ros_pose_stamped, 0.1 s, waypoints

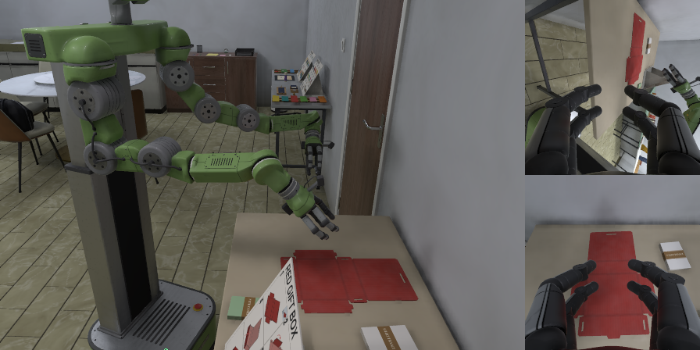R 730 -79 190, 66 26 -71, 37 -93 0, 44, tips 18 -30 147, 18 30 147, -18 30 146, -18 -30 147. L 573 385 145, 28 -78 -56, 19 -52 83, 32, tips 18 24 147, 18 -24 146, -18 -24 146, -18 24 146. Base. Camera 892 -1009 773, -33 85 -42, 93 37 1
right_pose: {position: {x: 0.7304, y: -0.0791, z: 0.1897}, orientation: {x: -0.907, y: -0.176, z: -0.376, w: 0.071}}
right_gripper: {position: 0.0444}
right_thumb: {thumb_x: 0.0184, thumb_y: -0.0302, thumb_z: 0.1466}
right_index: {index_x: 0.0184, index_y: 0.0302, index_z: 0.1465}
right_middle: {middle_x: -0.0184, middle_y: 0.0302, middle_z: 0.1465}
right_ring: {ring_x: -0.0184, ring_y: -0.0301, ring_z: 0.1466}
left_pose: {position: {x: 0.5732, y: 0.3855, z: 0.1449}, orientation: {x: 0.869, y: 0.154, z: 0.081, w: 0.463}}
left_gripper: {position: 0.0320}
left_thumb: {thumb_x: 0.0184, thumb_y: 0.0241, thumb_z: 0.1465}
left_index: {index_x: 0.0184, index_y: -0.0239, index_z: 0.1464}
left_middle: {middle_x: -0.0184, middle_y: -0.0239, middle_z: 0.1464}
left_ring: {ring_x: -0.0184, ring_y: 0.0239, ring_z: 0.1464}
base: {forward: 0.0000, left: 0.0000, turn_left: 0.000}

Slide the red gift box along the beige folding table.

right_pose: {position: {x: 0.7306, y: -0.0790, z: 0.1494}, orientation: {x: -0.906, y: -0.176, z: -0.378, w: 0.069}}
right_gripper: {position: 0.0446}
right_thumb: {thumb_x: 0.0184, thumb_y: -0.0304, thumb_z: 0.1466}
right_index: {index_x: 0.0184, index_y: 0.0305, index_z: 0.1469}
right_middle: {middle_x: -0.0184, middle_y: 0.0305, middle_z: 0.1469}
right_ring: {ring_x: -0.0184, ring_y: -0.0304, ring_z: 0.1469}
left_pose: {position: {x: 0.5731, y: 0.3853, z: 0.1045}, orientation: {x: 0.871, y: 0.146, z: 0.080, w: 0.462}}
left_gripper: {position: 0.0323}
left_thumb: {thumb_x: 0.0184, thumb_y: 0.0237, thumb_z: 0.1458}
left_index: {index_x: 0.0184, index_y: -0.0245, index_z: 0.1467}
left_middle: {middle_x: -0.0184, middle_y: -0.0245, middle_z: 0.1467}
left_ring: {ring_x: -0.0184, ring_y: 0.0235, ring_z: 0.1467}
